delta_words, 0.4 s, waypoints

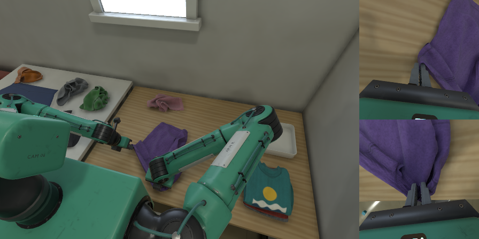R -132 831 318, -14 98 13, 95 18 -27, 10. L -302 834 514, 29 93 23, 92 -20 -34, 3. Base. Camera 871, -4 77 64, 100 5 0

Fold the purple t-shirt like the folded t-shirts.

R right 1 tipaway 0 open 4 L away 2 tipaway 0 close 3 B500500500
